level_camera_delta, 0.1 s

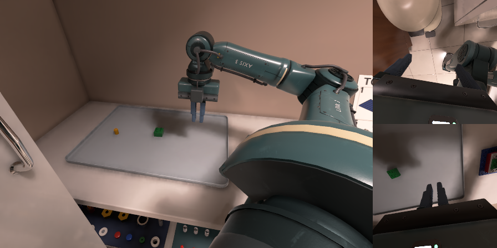R 36 300 451, 1 100 0, 98 -1 -21, 13. L -262 679 -237, -8 99 -10, 53 13 84, 110. Base. Head -50 36. Camera 1207, 0 58 81, 100 0 0

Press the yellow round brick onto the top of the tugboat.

R449501513500499500500 L500500500 B500500500 E500500
